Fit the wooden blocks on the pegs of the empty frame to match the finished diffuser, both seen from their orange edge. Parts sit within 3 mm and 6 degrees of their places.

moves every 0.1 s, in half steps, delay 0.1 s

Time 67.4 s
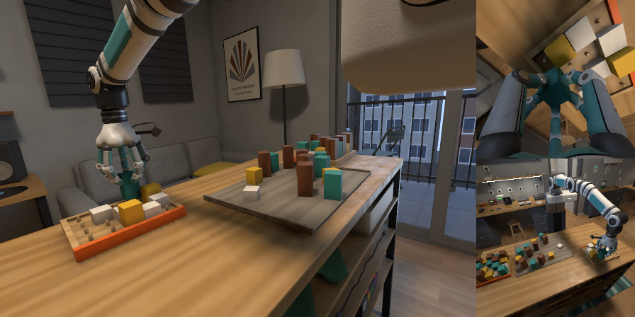C513 R420543396499600501429500430039t500471646i526491645m516522645r484522645l475492645e498454333

R504518499
R504516499
R504510499
hold
R504502499
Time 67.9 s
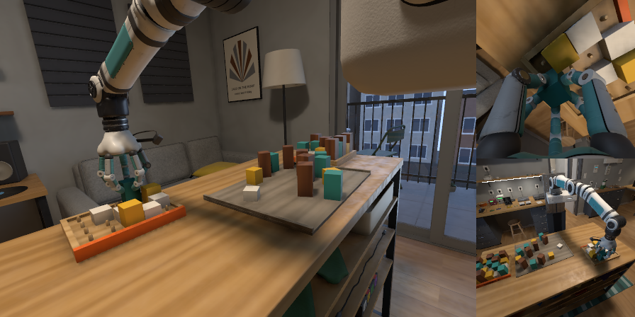C513 R420546396499600501429500430040t500471646i526491645m516522646r484522645l475492645e498456334

hold
Rt500508497i491501497m500494498r501493498l510502496
Rt500503499i497500499m500498499r500497499l504501499
R504500499t500499500i501500500m501500500r499500500l499500500
Rm501500500r499500500
R504498499t500499500m501500500r499500500
Rt500499500i501499500m501501500r499501500l499499500
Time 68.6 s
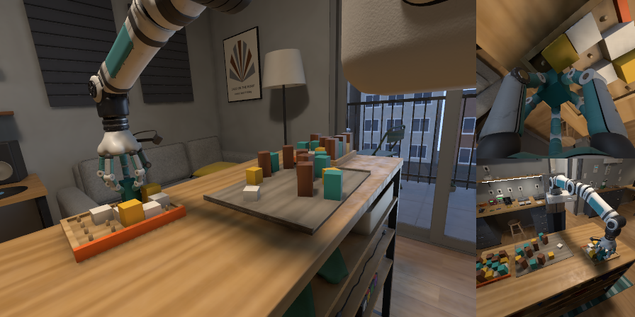C513 R420546396499600501429500430043t500469646i528491646m516523646r484523646l474492645e498456334

R504492499t500497500i503499500m503502500r498502500l497499500
R502470499t500493500i507497500m506507500r494507500l491497500
R504444499t500493500i507498500m506507500r494507500l491497500
R516418502i506498501m504506501r496506501l493498501
R533410509r498503501l496499501
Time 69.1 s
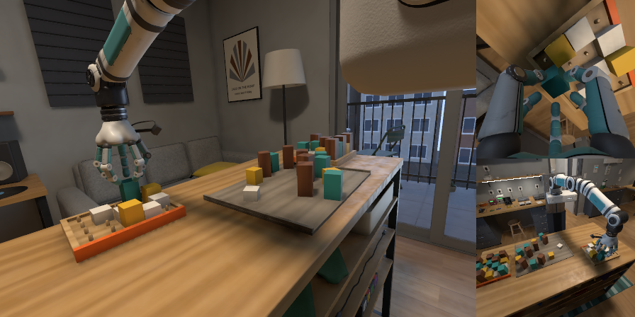C513 R421535396499600502429500430059t500462646i535488646m522530646r478530646l465489646e498445333

R565440521500502500500
R597480532500504500500i501500500
R613498541i501500500
R619500542500502500500
R621502543501504498500
